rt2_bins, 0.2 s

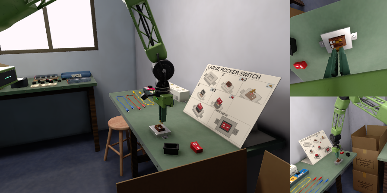R 890 -55 48, 1 0 -100, -23 97 0, 7. Base. Camera 717 -850 422, 12 95 -30, 99 -13 -2

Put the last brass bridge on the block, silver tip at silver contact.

0 127 128 125 128 128 128 254 128 128 128
